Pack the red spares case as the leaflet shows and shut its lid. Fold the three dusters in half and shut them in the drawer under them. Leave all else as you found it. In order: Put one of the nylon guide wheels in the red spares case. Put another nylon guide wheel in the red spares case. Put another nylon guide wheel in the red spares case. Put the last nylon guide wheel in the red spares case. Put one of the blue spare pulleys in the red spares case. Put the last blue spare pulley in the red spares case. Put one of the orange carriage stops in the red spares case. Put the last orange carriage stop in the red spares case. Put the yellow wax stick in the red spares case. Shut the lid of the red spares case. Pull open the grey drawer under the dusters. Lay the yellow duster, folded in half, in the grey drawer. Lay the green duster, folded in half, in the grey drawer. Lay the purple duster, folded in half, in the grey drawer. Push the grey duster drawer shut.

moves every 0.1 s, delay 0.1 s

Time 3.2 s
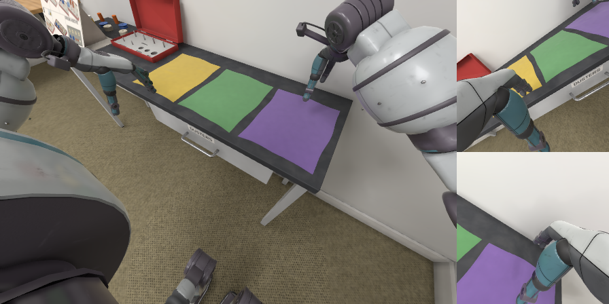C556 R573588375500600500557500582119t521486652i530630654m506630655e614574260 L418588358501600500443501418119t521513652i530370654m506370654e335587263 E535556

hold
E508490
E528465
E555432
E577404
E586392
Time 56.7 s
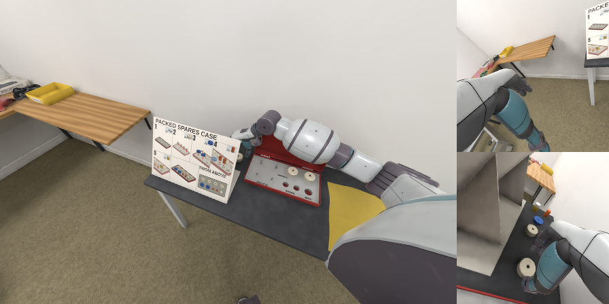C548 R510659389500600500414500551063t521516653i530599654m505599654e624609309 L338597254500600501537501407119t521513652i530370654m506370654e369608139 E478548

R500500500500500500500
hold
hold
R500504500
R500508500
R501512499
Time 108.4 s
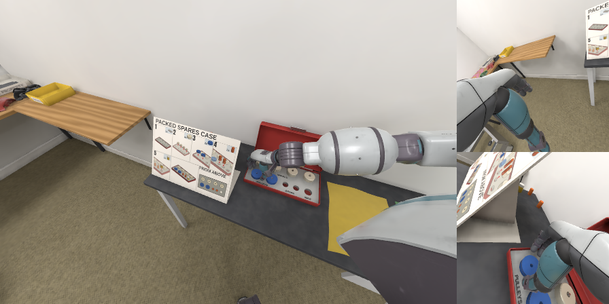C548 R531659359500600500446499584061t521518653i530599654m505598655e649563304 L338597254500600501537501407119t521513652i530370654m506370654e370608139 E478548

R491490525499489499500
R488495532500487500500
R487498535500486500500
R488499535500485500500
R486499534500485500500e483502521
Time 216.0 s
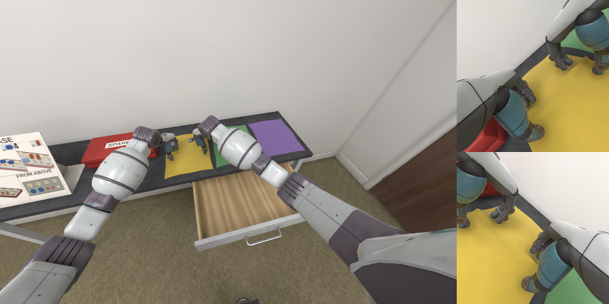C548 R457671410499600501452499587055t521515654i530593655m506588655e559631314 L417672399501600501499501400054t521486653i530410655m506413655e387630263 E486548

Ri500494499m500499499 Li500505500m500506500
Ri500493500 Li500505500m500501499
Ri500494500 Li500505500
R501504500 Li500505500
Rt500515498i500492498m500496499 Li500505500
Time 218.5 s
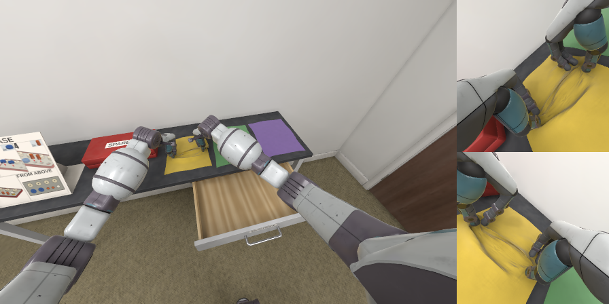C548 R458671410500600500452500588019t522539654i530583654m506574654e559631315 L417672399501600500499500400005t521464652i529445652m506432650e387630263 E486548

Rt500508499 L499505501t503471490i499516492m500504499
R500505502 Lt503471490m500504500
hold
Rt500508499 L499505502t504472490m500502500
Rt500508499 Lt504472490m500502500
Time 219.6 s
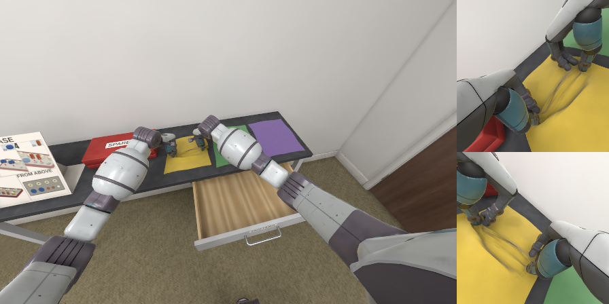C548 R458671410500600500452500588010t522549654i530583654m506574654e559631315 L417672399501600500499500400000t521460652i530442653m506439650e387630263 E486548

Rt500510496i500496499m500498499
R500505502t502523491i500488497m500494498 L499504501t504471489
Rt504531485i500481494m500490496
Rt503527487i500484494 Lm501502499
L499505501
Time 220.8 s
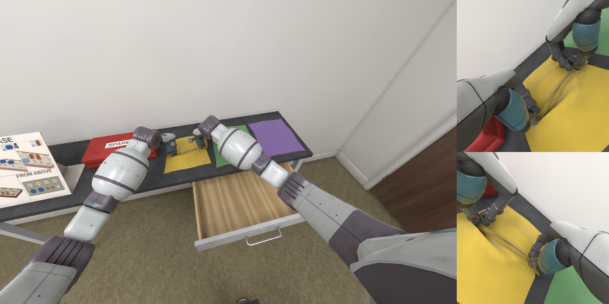C548 R458671410500600500452500588000t522560651i529578653m505570653e559631314 L417672398501600500499500400000t520459652i530442654m507439651e387630263 E486548

R500492500 L499493501
R500490500i500483494 L500491500
R500488500i500482494 L500488499
R500487500 L500486499
R500485500 L500484500
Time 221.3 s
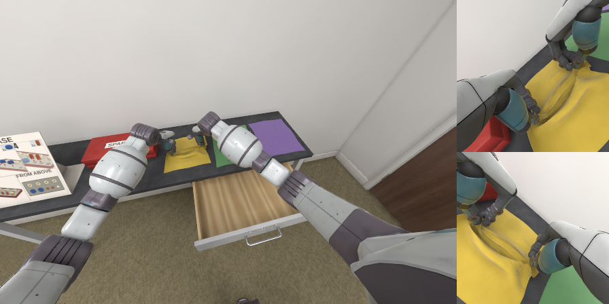C548 R458665410500600501452499588000t522567648i530576653m506566652e559629316 L417666398500600501499501400000t520458652i530441654m507439651e386629263 E486548

R500482500t503517492 L500483500
R500479500 L500480500
R500483500t500488505i499501501m500502502 L500482500
R500492499t500484505i499498501m500500503
R500500499500500500500m500499502 L500500499
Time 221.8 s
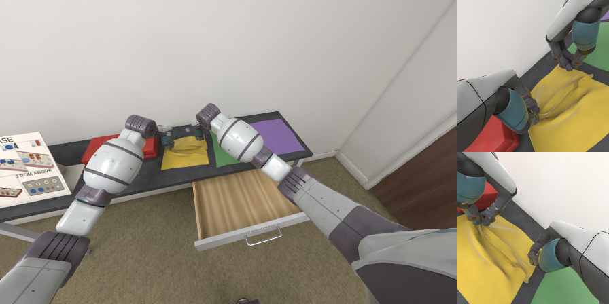C548 R458656410500600500452499588000t522562650i530578655m506566653e559627318 L417658399500600501499501400000t520458652i530441654m507439651e384627265 E486548

Ri500495500m500498501
Ri500495500
R500500500i500495500 L500500500
Rt500495500i500495500m500504500
R501502496t500492500i500501500m500507500 L501504500
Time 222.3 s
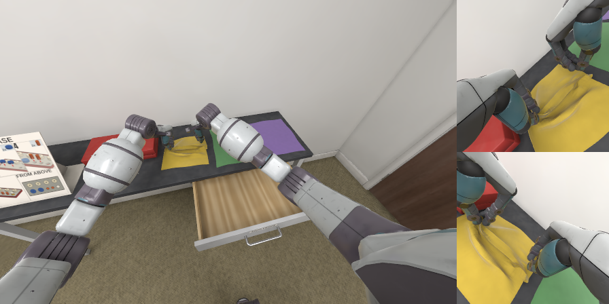C548 R458656410499600501452499588000t522551653i530570655m506565654e560627318 L417658398501600501499501400000t520458652i530441654m507439651e384627265 E486548

R501503492500501500500t500489500i500505500m500510500 L501508500
R502505487500502500500t500489500i500509500m500511500 L501513500
R503505483500503500500t500489500i500510500m500511500 L502515500
R504507481499503499500t500489500i500511500m500511500 L502517500
R503507481499503499500t500488500i500511500m500511500 L502516500
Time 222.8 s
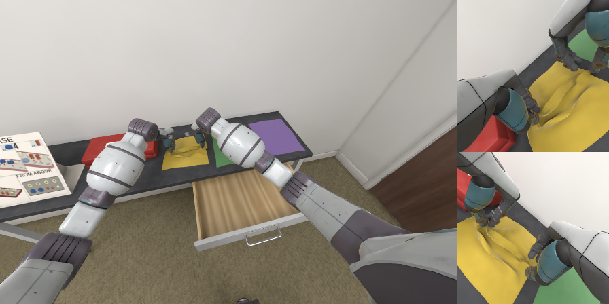C548 R459659402500600500455499589027t521535653i530582655m506582654e562631313 L417664398501600500499500400000t520458652i530441654m507439651e386629264 E486548

R502505485t500489500i500511500m500510500 L502513501
R501504488500502500500i500507500m500507500 L502511500
R501502494 L501506500
hold
hold
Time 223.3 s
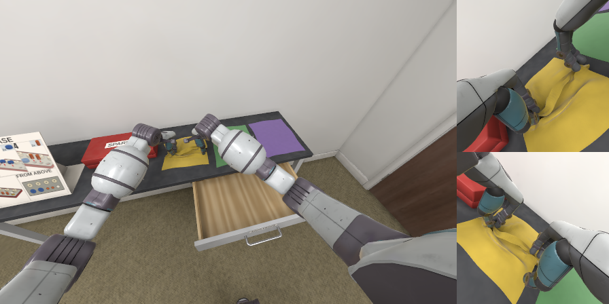C548 R460660397500600501458499591048t521524653i530592655m506592654e564634310 L418668399501600501499501400000t520458652i530441654m507439651e387630263 E486548

L500501500
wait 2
Lt505473490i499519491m500501499
Lt503485494i500505497m499492501
Lt502505500i500483502m499480503
Lt502517502i501469501m499475504
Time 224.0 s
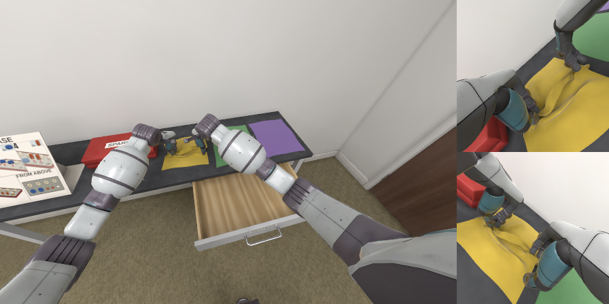C548 R460660397500600500458500591048t521524653i530592655m506592654e564634310 L418669399501600501499501400000t520457651i530439654m506435651e387630263 E486548

Lt501522502i500469500m500482502
Lt500515501m500486501
Lt500506500i500493499
Li500499500
hold
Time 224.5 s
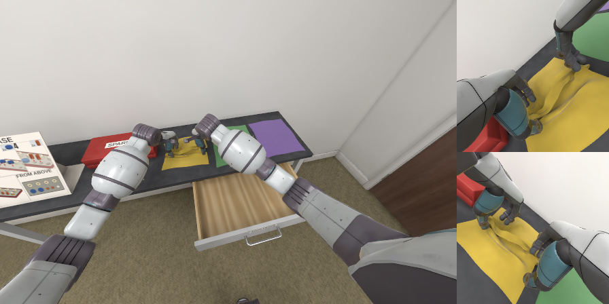C548 R460660397500600500458500591048t521524653i530592655m506592654e564634310 L418669399501600501499501400048t521477653i530407654m506408654e387630263 E486548

hold
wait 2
R500500498 L500496500
R501501497 L500492500
R501501495500501500500 L500486500
R501501494499501500500 L499484499
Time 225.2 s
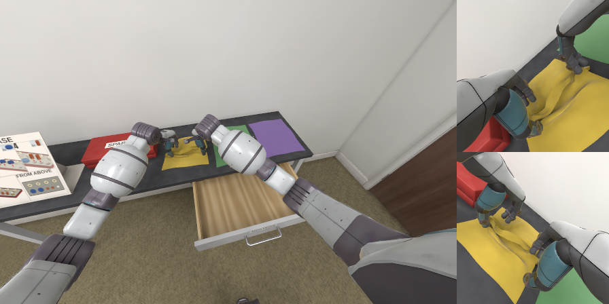C548 R460660396500600500458500591048t521524653i530592655m506592654e564635309 L418665399501600501499501400049t521477653i530408654m506408654e386629264 E486548

R501501492499501500500 L498485494500499500500
R501501491 L498489488500498500500
R501502490500501500500 L496496481499497500500
R501501491500502499500 L494500477499496500500
R501501491 L494502475499495500500
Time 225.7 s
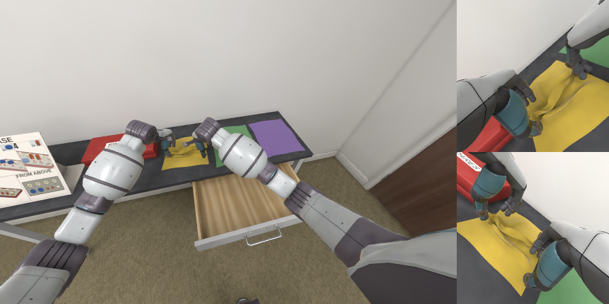C548 R461661391500600500461500592048t521524653i530592655m506592654e565637307 L416661391500600501503501400049t521477653i530408654m506408654e383630258 E486548

R501501491499501500500 L495502475499496500500
R502502491499501500500 L495502478499497500500
R501501493 L497502481499497500500
R501501495500501500500 L497501486499497500500
R501501497 L498501491
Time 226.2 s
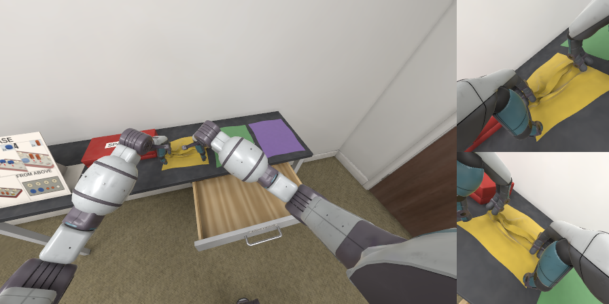C548 R461662387500600499462501593048t521524653i530592655m506592654e566638305 L414662380500600500510500400049t521477653i530408654m506408654e379633249 E486548

R500501498 L499500496
L500501498
hold
hold
R500503502 L500503501
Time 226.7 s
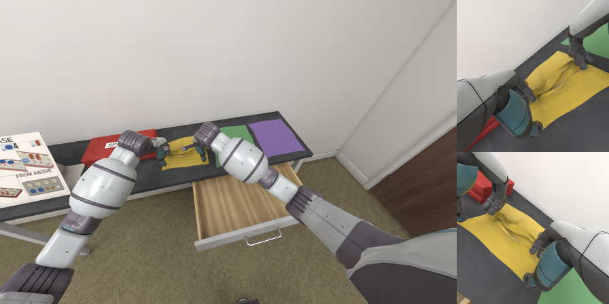C548 R461662387500600499462501593048t521524653i530592655m506592654e566638305 L414662379500600499510499400049t521477653i530408654m506408654e379633248 E486548

R499506503 L500507502
R499509504500500499500 L500511504499499500500
R498511506e499499502 L500513505e502500503
R498512506e499499502 L501514504
R499513504 L500515502500500501500
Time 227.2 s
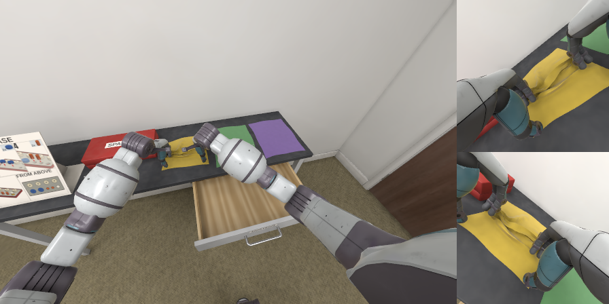C548 R461667389501600499462502593048t521524653i530592655m506592654e565638305 L414667380500600498511498401049t521477653i530408654m506408654e380633249 E486548

R500511501 L501512501
R500507500 L500508501
R500504500 L500504500
hold
hold
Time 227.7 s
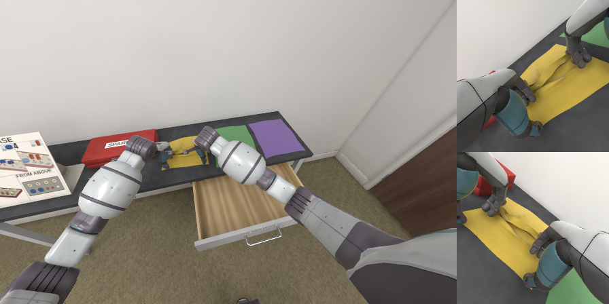C548 R461670389501600499462501593048t521524653i530592655m506592654e565639304 L414671381500600498511498401048t521477653i530408654m506408654e381634248 E486548

hold
R500501500 L499501500
R500502500 L500503500i500500501
R500503500 L500504500
R500504500 L500505500
R500505500
L500505500i500498500
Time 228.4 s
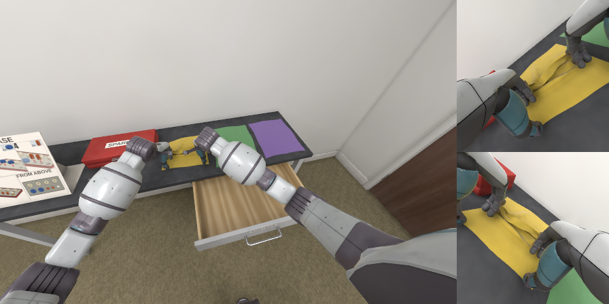C548 R461671390501600499463501593048t521524653i530592655m506592654e565639304 L414672381500600499511499401048t521477653i530409655m506408654e381635248 E486548

hold
hold
Rt500504500i500496500m500497500 Lt500497500i500504500m500504500
Rt500506500i500495500m500496500 Lt500495500i500505500m500505500
Rm500496500 L500504501
R500504500t500505500i500499500m500496500 Lt500496500i500506500m500505500
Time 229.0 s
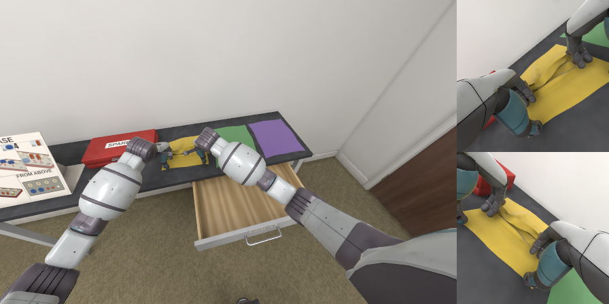C548 R460671390500600500463500593042t521528653i530592655m506589654e565639304 L414672381500600500511500401042t522473653i530410655m506411654e381635248 E486548

Rt500504500m500496500 Lt500497500i500501500m500505500
Rt500504500m500496500 L500504499t500497500m500505500
Rt500504500m500496500 Lt500497500m500505500
R500503501t500505500i500499500m500496500 Lt500497500i500501500m500505500
Rt500505500m500496500 Lt500497500m500505500
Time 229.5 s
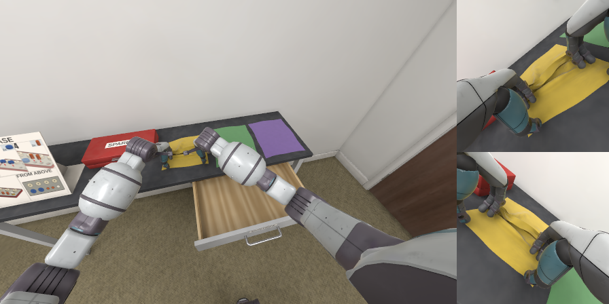C548 R461671390500600500463501593036t521531654i530593655m506583654e565639304 L414672381500600500511500401034t522469653i530409655m506419655e381635248 E486548

Rt500505500m500496500 Lt500496500m500505500
R500504500t500505500m500496501 Lm500505500
Rt500506500m500496501 Lt500496500m500505500
Rt500507499m500495500 Lm500505500
Rt500502499m500494499 Lt499497500m500506500
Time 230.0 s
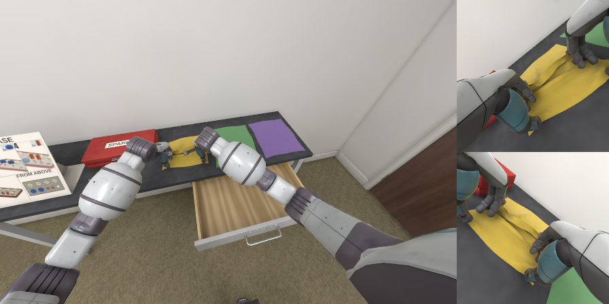C548 R461671390501600499462501593030t521534654i530593655m506578655e565639304 L414672381500600499511499401026t522464653i530409655m506426655e381635248 E486548

Rm500493499 L500505500t499497500m500506500
Rm500495500 Lt500496500m500506500
Rm500495500 Lt500496500m500506500
Rm500495500 Lt500496500m500506500
Rm500494500 Lt500496500m500506500
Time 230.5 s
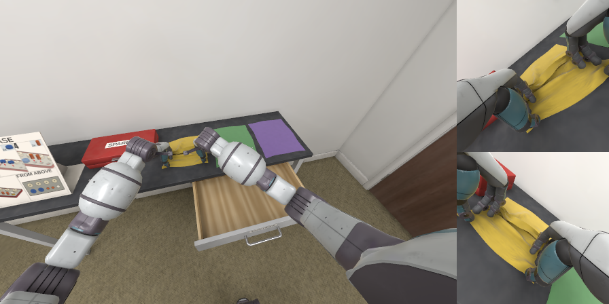C548 R461671390500600500463501593025t521535653i530592655m506569655e565639304 L414672381500600500511500401017t521460653i530410655m505434655e381635248 E486548

Rm500494500 Lt500496500m500501499
R500505500m500494500 Lt500495500
Rt501511498i500492499m500496498 Lt500495500
R501505499t502524493i500484497m501492495 Lt500494500
Rt504532488i500478494m501489493 L499504500t500494500
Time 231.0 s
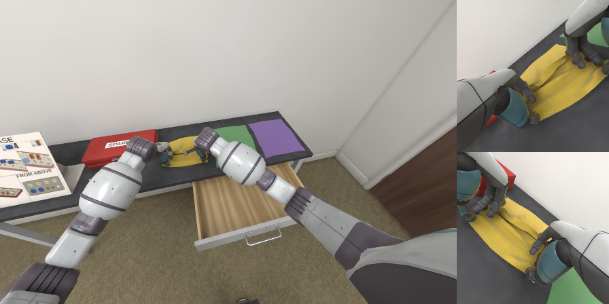C548 R460671390501600500462501593009t522545651i530587654m506563653e565639304 L414672381500600499511499401013t522456654i530409655m505435655e381635248 E486548

Rt503524490m501491495 Lt500493499
Ri500489497m501490496 Lt501486495i500510498m501505498
Rm501489496 Lt502474490i500518496m501510496
R500504500t500517493m500488495 Lt504469485i500524493m501512494
Rt500518493i499492498m500487495 L500503500t502478489i500517495
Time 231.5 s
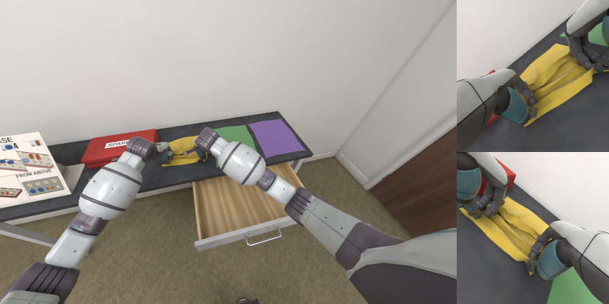C548 R461671390501600499462501593000t525554649i530573651m506562653e565639304 L414672381500600499511499401000t524438649i530420653m506442652e381635248 E486548

Rt500519492i499491497 L500503500m500505497
Rt500519492i500490497 L500504500
Rt500520492
R501506500i500489496
Rt500520491 L500505500m501502500
Rt500520491i499488496
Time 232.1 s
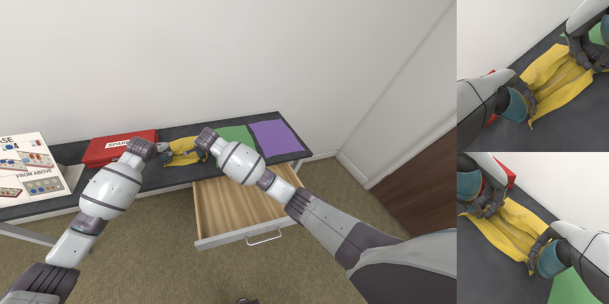C548 R460671390501600500462501593000t525555650i530574652m506561654e565639304 L414672381500600499511499401000t524437648i530420653m506446649e381635248 E486548

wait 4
Rt500521490
hold
R501505499
R501504499 L501504500
R500503499i500487495 L502503500
R500502499 L502501500
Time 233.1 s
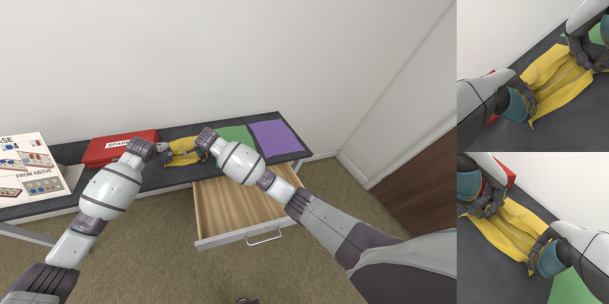C548 R460671390501600499462501593000t525555650i530574652m506561654e565639304 L414672381500600499511499401000t524437648i530420653m507446650e382635248 E486548

R499500499 L503499501
R498498499 L503497501
R497496499 L503495501
R498493499 L502493500
R500491500 L501492500
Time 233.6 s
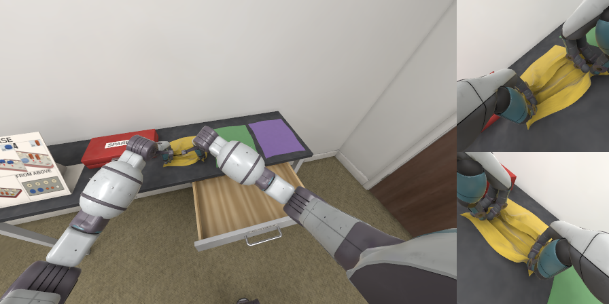C548 R459669389501600499462501593000t525555650i530574652m506560654e564639304 L415670381500600498511498401000t524437648i530420653m507446651e382634249 E486548

R501490500 L500491500
R500490500 L500490500
R500489500 L500488499
R500487500 L500487499
R500485500 L500486500
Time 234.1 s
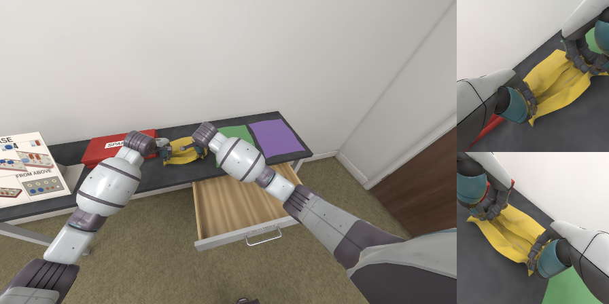C548 R460662389501600499462501593000t525555650i530574652m506560654e564638306 L415664381500600499511499401000t524437648i530420653m507446651e381633250 E486548

R500485500 L499485500
R500485500 L499485500
R500486500 L500485500
R500486500 L500486500
R500488500 L500488500
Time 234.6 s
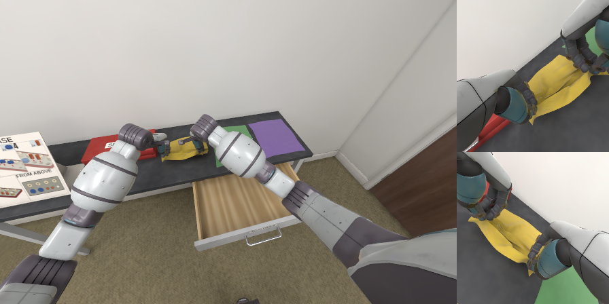C548 R460654389501600499462501593000t525555650i530574652m506560654e563636309 L415655381500600498511499401000t524437648i530420653m507446651e379631252 E486548

R500494500 L500494500
hold
hold
R500500500
hold
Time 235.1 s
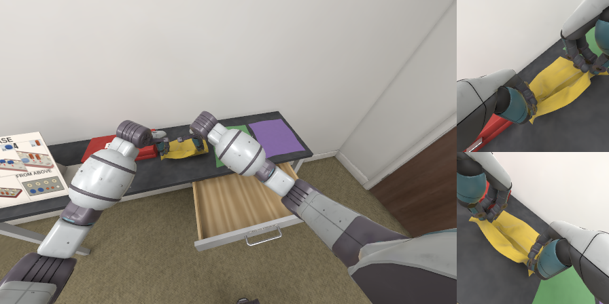C548 R460652389501600499462501593000t525555650i530574652m506560654e563635309 L415653381500600498511498401000t524437648i530420653m507446651e379630253 E486548

Lt501483491
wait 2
R500498500 L500497500
R500493500 L500493499
R500488500 L500488499
R500485500e499493507 L500486499
R500481500e499492509 L500481499
